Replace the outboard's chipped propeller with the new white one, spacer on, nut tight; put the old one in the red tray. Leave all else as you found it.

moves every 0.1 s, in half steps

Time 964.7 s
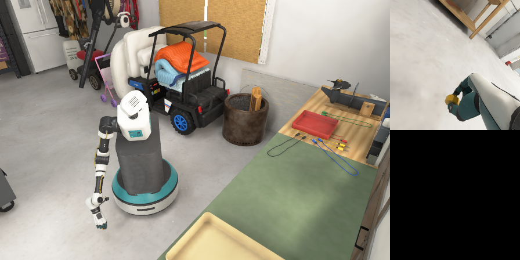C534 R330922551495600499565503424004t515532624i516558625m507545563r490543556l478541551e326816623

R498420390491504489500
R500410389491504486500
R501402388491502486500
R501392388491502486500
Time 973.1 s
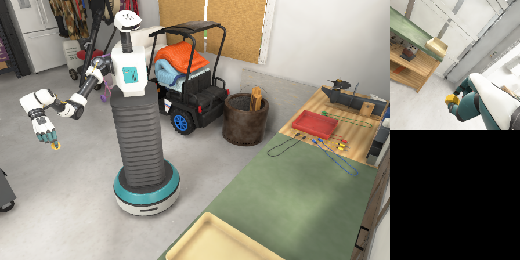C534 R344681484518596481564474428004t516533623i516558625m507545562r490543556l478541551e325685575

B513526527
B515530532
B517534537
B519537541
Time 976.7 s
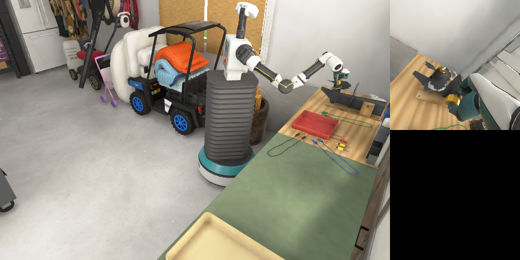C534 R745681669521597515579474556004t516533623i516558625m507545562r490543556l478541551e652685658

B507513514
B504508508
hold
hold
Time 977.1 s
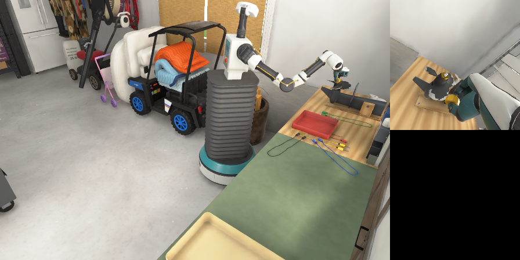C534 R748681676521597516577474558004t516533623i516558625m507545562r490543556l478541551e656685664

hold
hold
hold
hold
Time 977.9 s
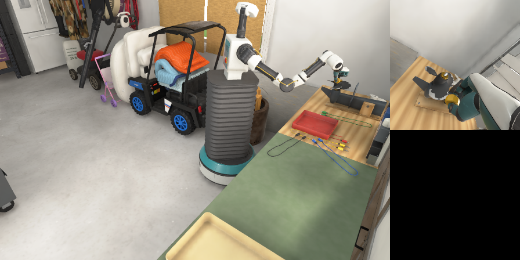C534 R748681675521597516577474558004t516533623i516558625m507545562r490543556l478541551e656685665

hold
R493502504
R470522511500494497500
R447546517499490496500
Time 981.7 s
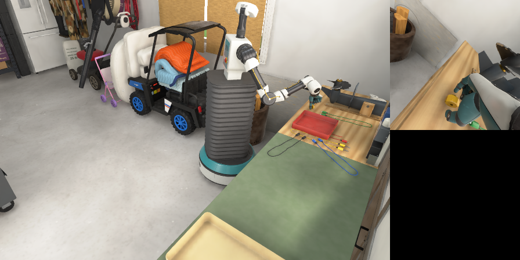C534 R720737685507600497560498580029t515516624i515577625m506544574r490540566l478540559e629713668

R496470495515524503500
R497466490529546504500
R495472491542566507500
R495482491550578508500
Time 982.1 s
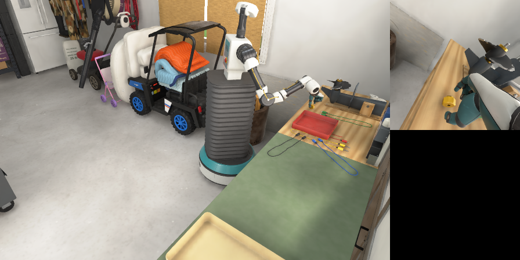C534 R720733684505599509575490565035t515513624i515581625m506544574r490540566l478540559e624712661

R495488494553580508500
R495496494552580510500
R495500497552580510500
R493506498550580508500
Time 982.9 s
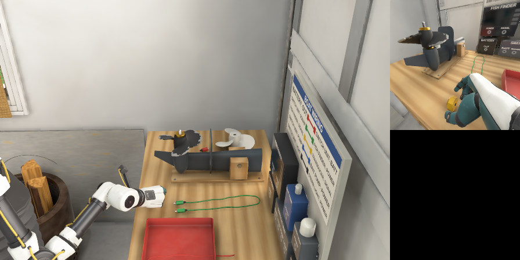C532 R459756539492575566598495518033t515514624i515581625m506544574r490540566l478540559e380742451

R496526500512528514500t500505500i500495500m501500500r499500500
R498518500504512506500t500511500i500488500m500500501
Rt500507499i500493499m500499500
Rt502524494i503477494m500500497r500501498l501500498
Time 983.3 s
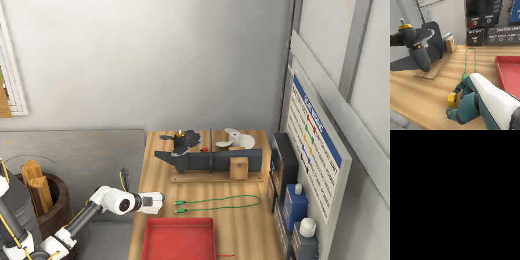C532 R459759539496571570600501505020t515522624i515571625m506543574r490540566l478540559e375745454

Rt500510498i501489498m500500499r500501499l501500500
Rt502526492i503473491m500500498r500501498l501500498
Rt505541482i507459480m500500497r500500497l500500498
Rt505544479i508457478
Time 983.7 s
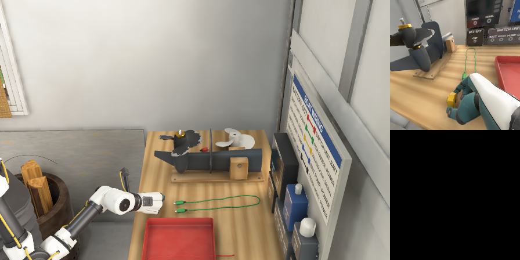C532 R459759539496571570600501505017t515524624i514570625m506543571r490541564l479540557e375745454

Rt505544479i509456478m500500497r500500497l500500498
Rt505542481i508457479m500500497r500500497l501501498
Rt504538483i507459481m500500497l501501498
Rt503534486i506461484m500500497r500501497l500501498
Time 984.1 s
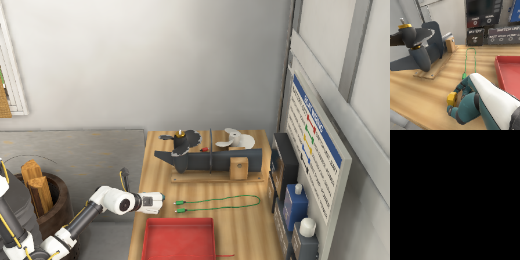C532 R459759539496571570600501505016t515526624i515571625m506543568r490540561l479540555e375745454

Rt503531489i506465487m500500497l500500498
Rt502528490i504468488r500501497l500500498
Rt503526492i504470490m500501498l500501498
R498498500t502524492i503473491r500501498
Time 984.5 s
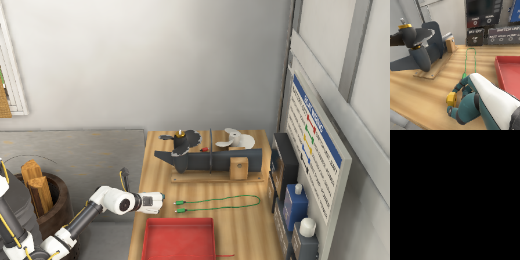C532 R459759539496571570600501505017t514525624i519570625m506544564r490541557l478541552e375745454

Rt504524493m500501499
Ri504475492r500501499
R500498500i505474492r500501499
hold
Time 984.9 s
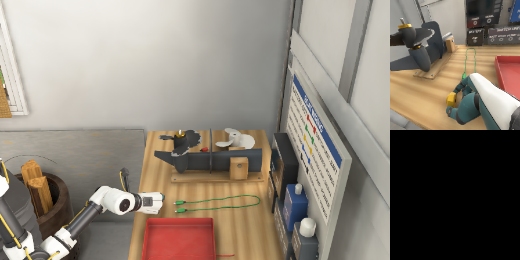C532 R459760539496571570600501505019t515523624i517569625m506545563r490542556l478542551e375745454

Rt503529491i503472490
Rt503531490i502471489
hold
Rt504531489i502470488
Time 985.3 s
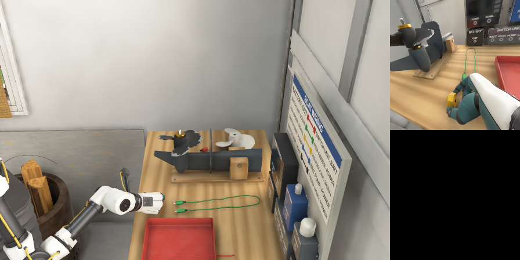C532 R459759539496571570600500505018t515523624i516569625m506545563r490543556l478542551e375744454

R498490502492500498500t504530490i505471490
R498476504476500498500t503529490i505472490
R498466508458500496500t503528491i505473491
R498470512444500496500t502527491i505474491
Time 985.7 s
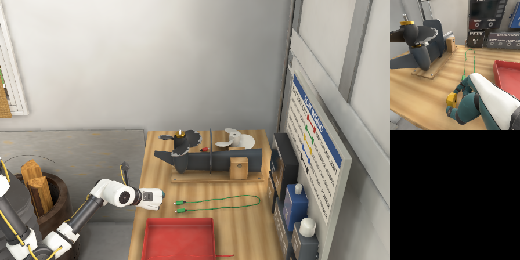C532 R459757539497580560600500505018t516523624i515569625m506545563r490543556l478542551e377745461

R498480514434500496500
R498488514430502496500
R498492514430500496500t503528491i502472490
R496494512428500496500t503529490i502471489
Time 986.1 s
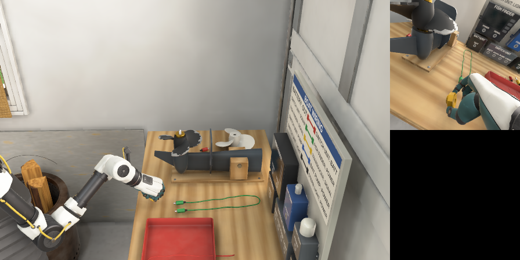C532 R459755540499598521600500505018t515524624i517569625m506545563r490543556l478542551e376744487

R496496512428500496500
R494498514428500496500
R496502514428500496500t503528491i505473490
R496504514430500496500
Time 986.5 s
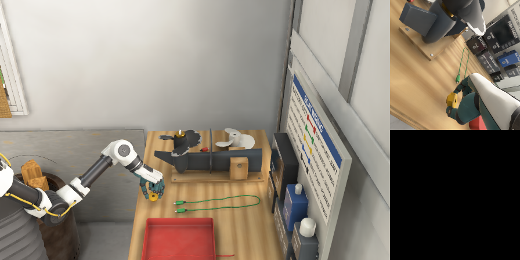C532 R459755541501596473600500505018t516523624i515569625m506545563r490543556l478542551e375736507

R496508512432500496500t502527492i504474491
R496514510434500496500
R498518508444500496500t503528491i504473490
R498522506464498496500
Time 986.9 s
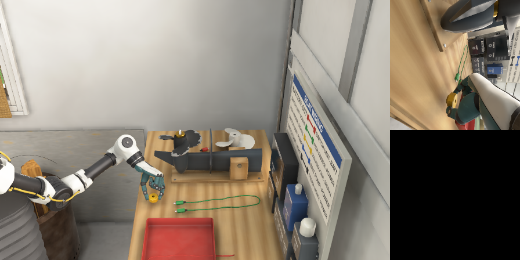C532 R459758541503576435600501505019t516523624i516569625m506545563r490543556l478542551e377730516

R498518502482498498500t501514497i501486497
Rt501500500i497499500
Rt500498500i497502500
Rt500496500i498504500
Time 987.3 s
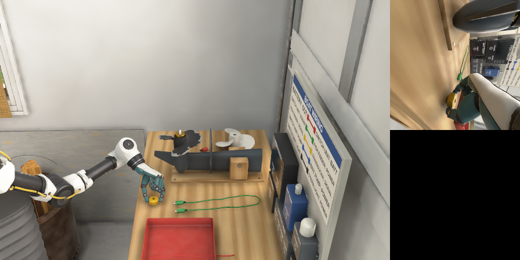C532 R459760542504571429600500505022t516521625i516571626m506545563r490543556l478542551e378729517

Rt500491499i499509499m500499503r500499502l500499501
Ri499509500m500500506r500498506l501498505
Rt499495500i500505500m500500506r500499504l500499503
Rt499500500m500500506r500499503l501498503
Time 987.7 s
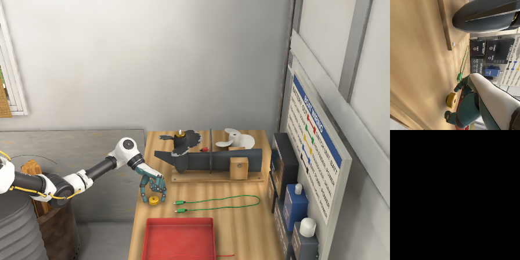C532 R459760542504571429600500505034t516513624i514580626m506544568r490541560l478540555e378729517

Rm500499505r500499505l501498503
Rt500501500m500499504
Rr500500504l500500502
Rl500500501
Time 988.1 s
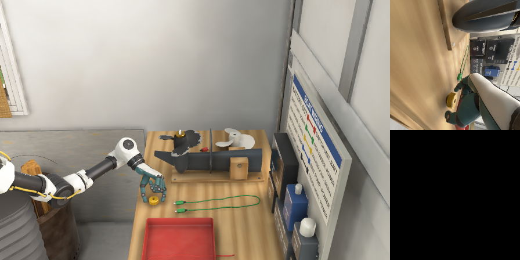C532 R459760541504571429600500505032t515514624i515580626m506543574r490540565l479538558e378729517

Rl500500501
Rl500500501
hold
Rl500501501
R496494500
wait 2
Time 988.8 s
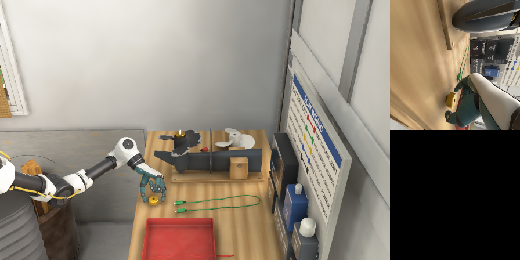C532 R459760541504571430600500505032t515514624i515580626m506543574r490540566l478539560e378729517

hold
R498474498514500500500
R498450494532498500500
R498438492548490502500
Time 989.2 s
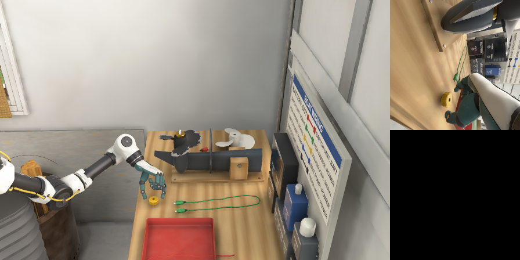C532 R459755541504579439600500506032t515514624i515580626m506543574r490540566l478539560e377730516

R496442490556480502500
R496446488560470502500
R496450488562464500500
R498452488564462500500
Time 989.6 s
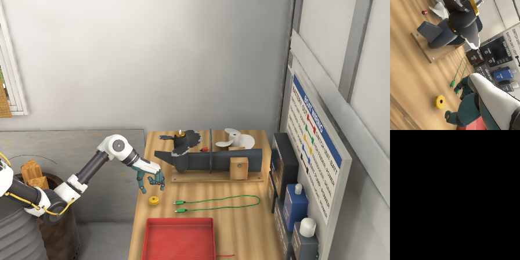C532 R459746541512597477597494525032t515514624i515580626m506543574r490540566l478539560e374737507

R498456488564464500500
R496464492548472500500
hold
hold
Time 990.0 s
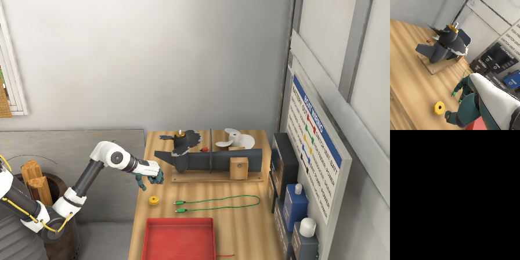C532 R459741540513599505592486538032t515514624i515580626m506543574r490540566l478539560e377742492

hold
R498496502500500500500
hold
hold
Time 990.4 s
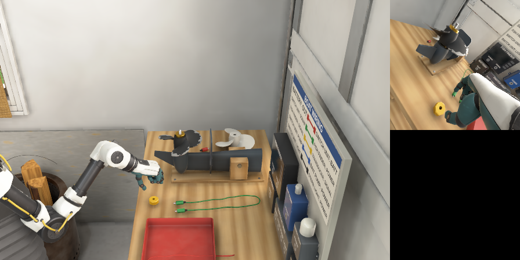C532 R459741541513599505592486538032t515514624i515580626m506543574r490540566l478539560e377742492

hold
hold
Rt500499500i501502500m500500502
Rt500492501i502509501m499502516
Rt500483501i505515501m498516537
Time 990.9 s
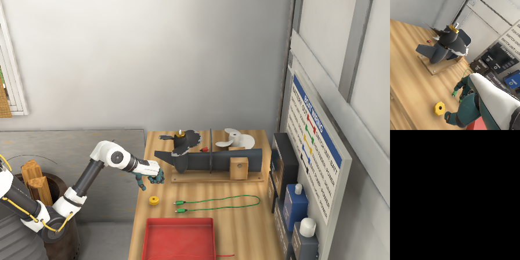C532 R459741541513599505592486538036t515512624i516583626m506543579r490540566l478539560e377742491

Rt500478499i506521499m499547546
Rt500482498i506514499m501558533
Ri504510498m502541513
Rm501522501
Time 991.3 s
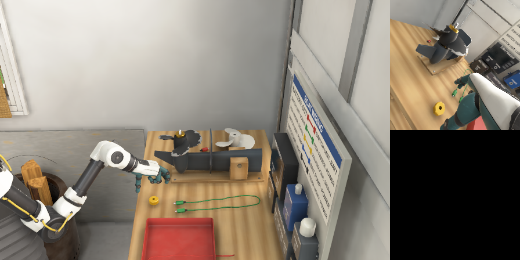C532 R459741541513599505592486538096t515488623i523605625m506600626r490540566l478539560e377742492

hold
hold
R512468504502494496500t500502501i501497501m500498500
R526436508504488492500t500510502i501489501m500489500
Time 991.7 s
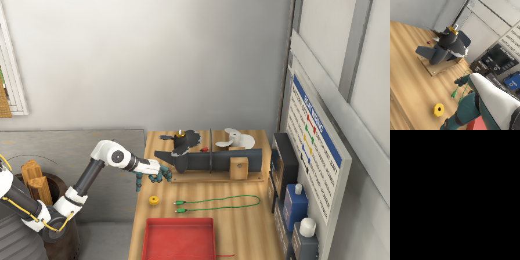C532 R461738541514599506591484539096t515489623i524602625m506604626r490540566l478539560e378742491

R542408514506484488500t500511501i500489500m500489499
R546400522506480490500t500513501i500491500m500489500
R550398532506478492500i500491499m500489500
R550398544504478494500i500491500m500490501
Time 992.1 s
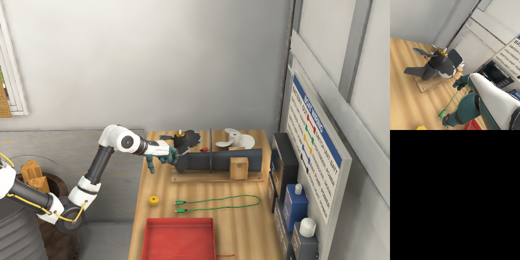C532 R471720546519597512583478550069t515504626i524588626m506588625r490540566l478539560e393734494

R546410560500478498500t500503498i500490500m500490500
R542420576496476502500t500507499i500495500m500495500
R536438594490476508500t500509500i500496500m500495500
R532454606488478514500t500504500i500496499m500496499
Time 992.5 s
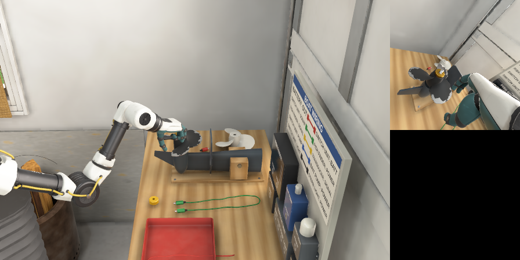C532 R479706561514599510575483564054t515511625i524580626m506580626r490540566l478539560e404718507

R524468606486482516500t501518498i499489498m500489497r500500498l501500498
R520476600486484514500t500503500i500498500m500498500r499500500l501500500
R514482586488486512500i500503501m500503501r500500501
R512486572490488510500l500500501
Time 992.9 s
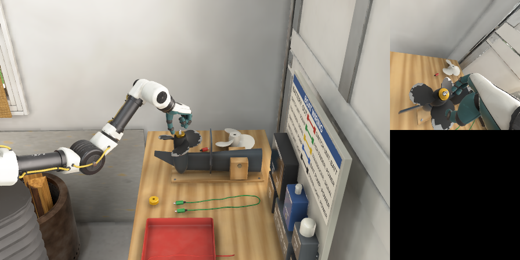C532 R483703579502600502569497572046t515516625i523578625m506578625r490540566l479539559e408696522

R506490552494492508500t500497500
hold
hold
R496498500
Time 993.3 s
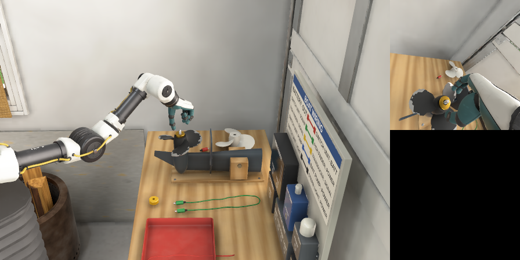C532 R484702584500600500567500574050t515514624i523579626m506579625r490540566l479539560e409686525

hold
R496500502
R496516502498498500500
R496532502t500502500i500499500m500499500
R496540502t500501500
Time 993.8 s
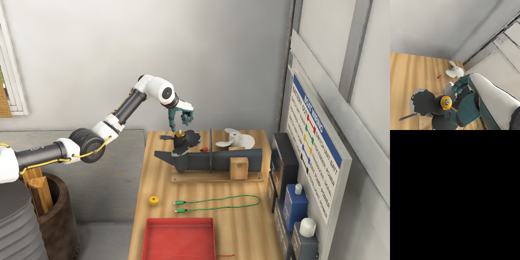C532 R484705585500600500566500575049t515515624i523579626m506579625r490540566l479539560e408687525

R496536500t500502500
R498530500i500499500m500499500
R496526498
R496516498
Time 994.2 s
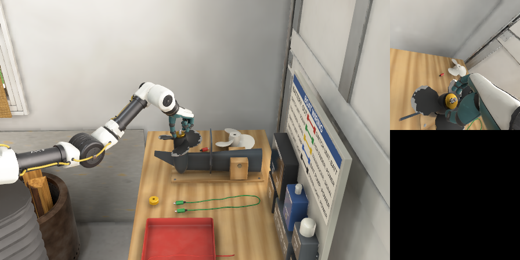C532 R484712585500600500566501575046t515516624i523578626m506578625r490540566l479539560e407691524

hold
hold
Rt500506500i500495500m500494500
Rt500510500m500490500
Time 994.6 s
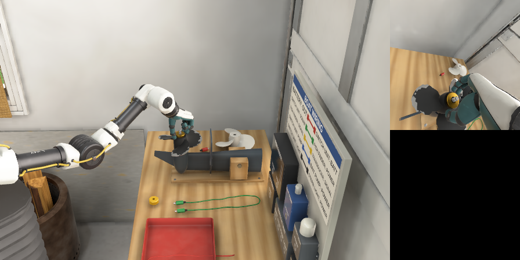C532 R484713585500600500566500575044t515517624i523576626m506576625r490540566l479539560e407692524

Rt500504500i500494500m500495500
Rt500499500i500494500m501500500
Rt501507498i500496499m500496498
Rr500500498l500500499
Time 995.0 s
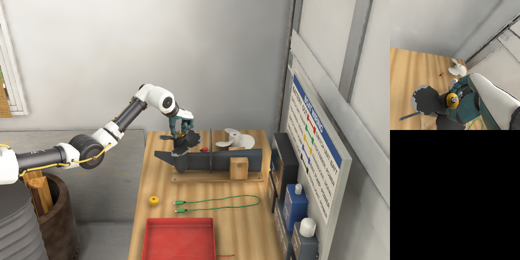C532 R484713585500600500566500575035t515521624i524571626m506572625r490540566l479539560e407692524

Rt501509499i500497499m500495499l500500498
Rt500508499i499495499m500495499r500500497l500500497
Rt500509499m500494499
Rt500511498i499494499m500493498r500501498
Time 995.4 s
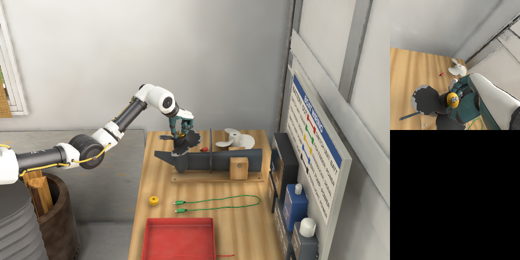C532 R484713585500600500566500575033t515523624i523571625m506571625r490540563l479539557e407692524

Rt501512498i500493499m500492498l500501499
Rt501513497m500491498r499501498
Rt501514497i499492499
Rt501515496i499492498m500490497l501500499
R496488500t501516496i499491498r500500499
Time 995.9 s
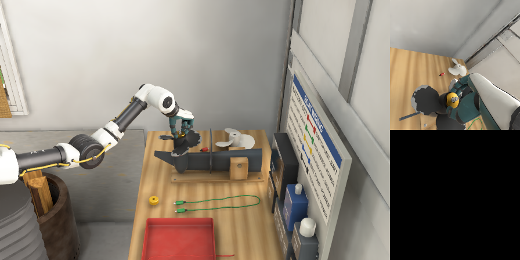C532 R484713585500600500566500575032t515524624i524570626m506571625r490541561l478540556e407692524

R496466500t502517496m500489497l500500499
R494444498502500498500t502518495i498490497m499488496r500500498l500500499
R492428492t502520494r500501498l500501498
R484442478504502496500t502521494i498490497r500501498
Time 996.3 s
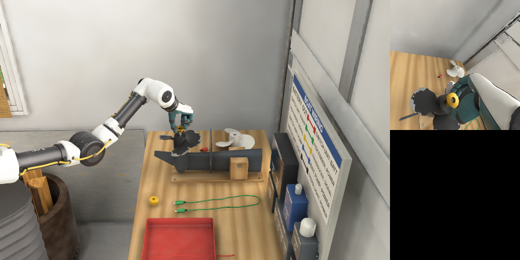C532 R484705584500600500566499575031t515524624i524570625m506569625r490541559l478541554e408689525

R476466460508502492500t502522493i499489497r500501498l500501498
R466490444510504490500t501523493m500489496
R462500436512504490500t501524493i499488497m500488496
R456504426514504488500t501525492i498487497
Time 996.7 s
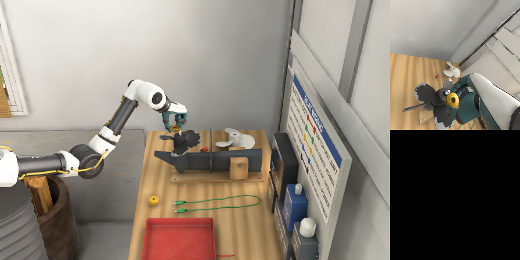C532 R479701575507600507568491573030t515524624i524570625m505569625r490542558l478541552e406702520

R450514418514504486500t502526492m500487495r500501499
R444526410512504488500l500500499
R444540408510506490500t502525493i498488497r500501499
R450558416506506496500t501524493m500488496
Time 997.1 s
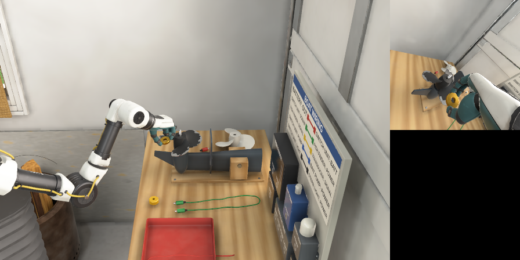C532 R469706559516598515569479569030t515524624i524570625m505569625r490543557l478542551e401722506

R456574426500506502500t501522493i499489497m500489496
R466588440492506510500t501521494i499490497r500500499
R472598454486506514500t501520494m501490496
R478604464484506518500i498490498
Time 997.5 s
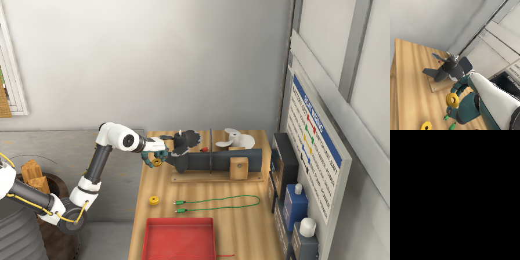C532 R462723547512599511572484567030t515524624i524570625m506569625r490543556l478541551e394734491

R482604470482506518500t501521494
R486588474484504516500t501523493i498489497m500489496
R488566480488504512500
R492534488494502508500
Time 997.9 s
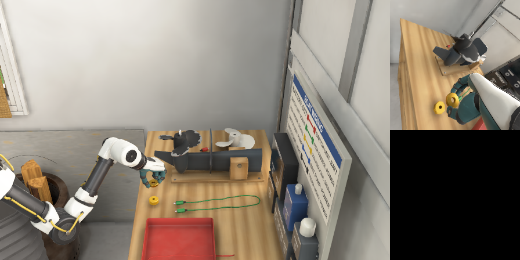C532 R459741541501600501576498566030t515524624i524570625m507569625r490543556l478541551e389738485

Rt501517496i499492498m500492497
hold
hold
R498520502
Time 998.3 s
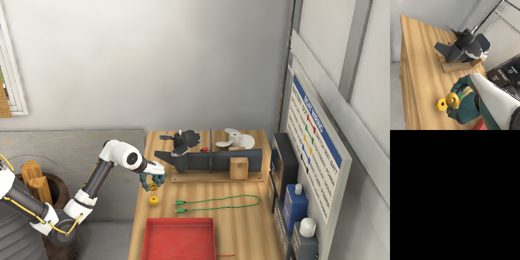C532 R459743540500600500576500565031t515524624i524570625m507570625r490543556l478541551e389739484

R498542502
R498552502
R498542500500500498500t501519495m499491497
R498538500t501522494i498490498m499489497
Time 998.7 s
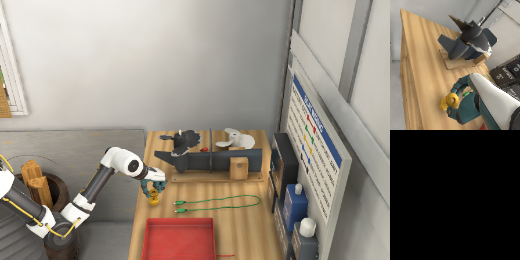C532 R459752541500600500576500565031t515524624i524570625m506570625r490543556l478541551e386741482

R496532500t501518495i499492498m500491497
R496520500t500506499i500497499m501497499
Rt500498500i500501500m501501500
Rt500496500i500503500m500503500
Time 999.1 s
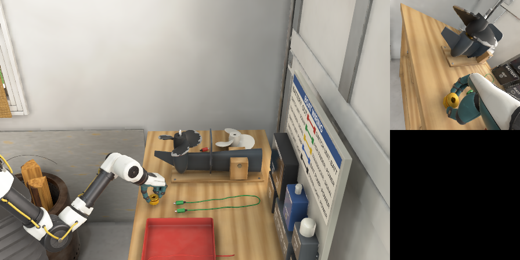C532 R459756541500600500576500565033t515523624i524570625m507570625r490543556l478541551e384742481

Rt500495500i500505500m500505500
Rt500493500i500507500m500507500r500498504l501498502
Rt500496500i500504500m500504500r500499503l501498505
Rr500498507l501499504
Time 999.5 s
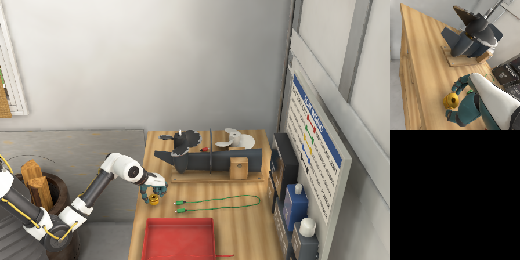C532 R459757541500600500576500565046t514516624i524577625m507577625r490542559l478540553e384742481

Rr500500504l500500503
R498496502r500500504
Rr500500502l500500502
Rr500500502
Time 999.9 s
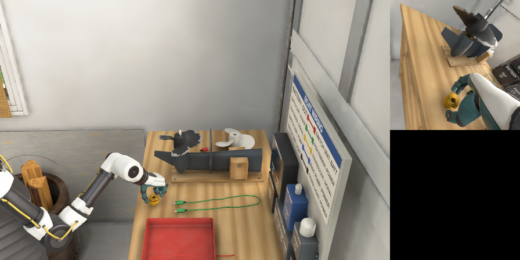C532 R459757541500600500576500565046t514516624i524577625m507577625r490541564l478540557e384742482

Rr500500502l500500502
R498492500r500499502
R498466500
R500436502502504498500t501499500i500502500m500502500l501500501
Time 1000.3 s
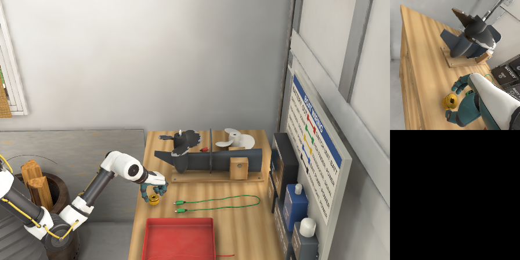C532 R459753541500600500576500565046t514516624i524577625m507577625r490540566l478540559e384742482

R502406508508512496500
R506396516514520494500t500497500i500504500m500504500
R510388522518528492500t500497500
R512388528522530490500t500496500i500504500m500504500
